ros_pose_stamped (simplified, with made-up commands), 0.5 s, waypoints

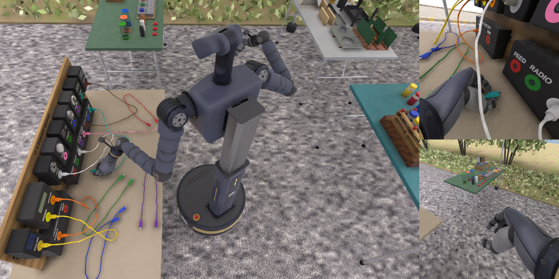R 407 -397 1117, 19 50 -85, 94 -34 0, 13, tips 15 27 124, 16 67 126, 6 43 74, -10 40 66, -22 39 60. L 322 596 797, 44 55 -71, 78 -63 0, 14, tips 15 -27 124, 15 -67 125, 6 -44 74, -10 -40 66, -21 -39 60. Base. Camera -515 529 2057, 43 -37 -82, -59 -80 6
right_pose: {position: {x: 0.4072, y: -0.3971, z: 1.1167}, orientation: {x: -0.788, y: -0.551, z: -0.227, w: 0.156}}
right_gripper: {position: 0.0131}
right_thumb: {thumb_x: 0.0151, thumb_y: 0.0272, thumb_z: 0.1239}
right_index: {index_x: 0.0156, index_y: 0.0674, index_z: 0.1258}
right_middle: {middle_x: 0.0061, middle_y: 0.0432, middle_z: 0.0744}
right_ring: {ring_x: -0.0101, ring_y: 0.0400, ring_z: 0.0665}
right_little: {little_x: -0.0217, little_y: 0.0393, little_z: 0.0601}
left_pose: {position: {x: 0.3216, y: 0.5963, z: 0.7973}, orientation: {x: -0.834, y: -0.399, z: -0.343, w: 0.165}}
left_gripper: {position: 0.0138}
left_thumb: {thumb_x: 0.0152, thumb_y: -0.0268, thumb_z: 0.1239}
left_index: {index_x: 0.0155, index_y: -0.0672, index_z: 0.1252}
left_middle: {middle_x: 0.0064, middle_y: -0.0439, middle_z: 0.0742}
left_ring: {ring_x: -0.0096, ring_y: -0.0402, ring_z: 0.0658}
left_little: {little_x: -0.0212, little_y: -0.0391, little_z: 0.0596}
base: {forward: 0.0000, left: 0.0000, turn_left: 0.000}

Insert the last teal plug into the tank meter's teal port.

right_pose: {position: {x: 0.4071, y: -0.3973, z: 1.1167}, orientation: {x: -0.788, y: -0.551, z: -0.227, w: 0.156}}
right_gripper: {position: 0.0130}
right_thumb: {thumb_x: 0.0152, thumb_y: 0.0271, thumb_z: 0.1239}
right_index: {index_x: 0.0156, index_y: 0.0671, index_z: 0.1250}
right_middle: {middle_x: 0.0060, middle_y: 0.0432, middle_z: 0.0745}
right_ring: {ring_x: -0.0102, ring_y: 0.0401, ring_z: 0.0662}
right_little: {little_x: -0.0214, little_y: 0.0393, little_z: 0.0601}
left_pose: {position: {x: 0.3209, y: 0.5957, z: 0.7927}, orientation: {x: -0.834, y: -0.399, z: -0.343, w: 0.165}}
left_gripper: {position: 0.0088}
left_thumb: {thumb_x: 0.0147, thumb_y: -0.0298, thumb_z: 0.1239}
left_index: {index_x: 0.0150, index_y: -0.0637, index_z: 0.1252}
left_middle: {middle_x: 0.0057, middle_y: -0.0439, middle_z: 0.0743}
left_ring: {ring_x: -0.0095, ring_y: -0.0401, ring_z: 0.0650}
left_little: {little_x: -0.0206, little_y: -0.0392, little_z: 0.0590}
base: {forward: 0.0001, left: 0.0000, turn_left: 0.000}
